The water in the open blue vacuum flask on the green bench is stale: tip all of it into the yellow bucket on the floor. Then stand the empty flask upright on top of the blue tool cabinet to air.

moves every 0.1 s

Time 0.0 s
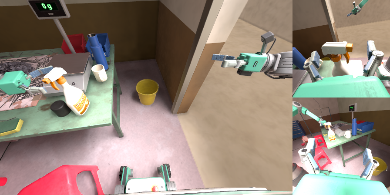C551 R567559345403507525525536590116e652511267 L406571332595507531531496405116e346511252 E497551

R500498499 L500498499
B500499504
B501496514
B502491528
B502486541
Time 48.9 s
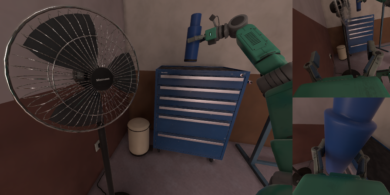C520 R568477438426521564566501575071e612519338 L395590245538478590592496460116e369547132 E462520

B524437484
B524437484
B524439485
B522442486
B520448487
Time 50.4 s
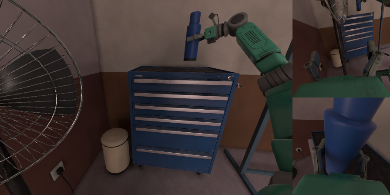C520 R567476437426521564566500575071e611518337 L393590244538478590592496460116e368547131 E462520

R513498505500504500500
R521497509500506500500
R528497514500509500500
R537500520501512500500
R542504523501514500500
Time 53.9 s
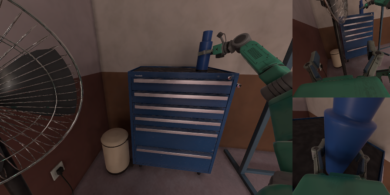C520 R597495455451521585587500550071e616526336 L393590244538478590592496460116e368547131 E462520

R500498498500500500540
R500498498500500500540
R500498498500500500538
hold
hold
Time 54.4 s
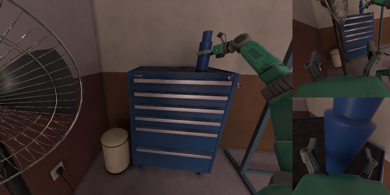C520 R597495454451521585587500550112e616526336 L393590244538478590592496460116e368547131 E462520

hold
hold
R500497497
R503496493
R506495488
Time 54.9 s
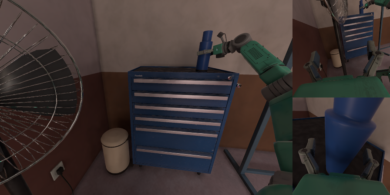C520 R598495454451521585587500550116e617526335 L393590244538478590592496460116e368547131 E462520

R511493480
R514491472
R519489464
R521489461
R520490464
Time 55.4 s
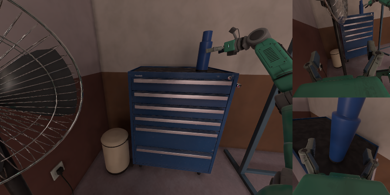C520 R606491439451521585587500550116e625535330 L393590244538478590592497460116e368547131 E462520

R516491470
R511492478
R507494485
R503496492
hold
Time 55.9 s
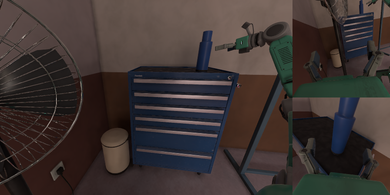C520 R612489430451521585587500550116e628539327 L393590244538478590592496460116e368547131 E462520

hold
hold
hold
hold
hold
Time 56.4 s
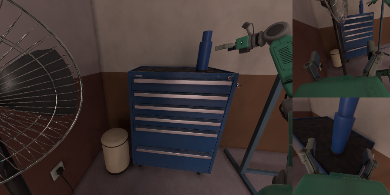C520 R612489430451521585587500550116e628539327 L393590244538478590592496460116e368547131 E462520

hold
hold
hold
hold
hold
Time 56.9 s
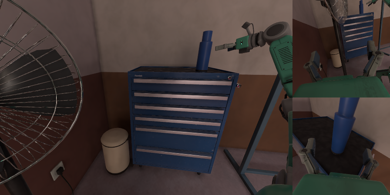C520 R612489430451521585587500550116e628539327 L393590244538478590592496460116e368547131 E462520

hold
hold
hold
hold
hold
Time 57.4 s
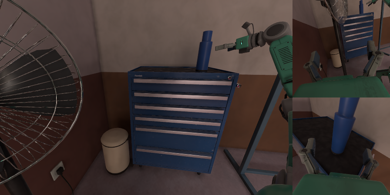C520 R612489430451521585587500550116e628539327 L393590244538478590592496460116e368547131 E462520

done
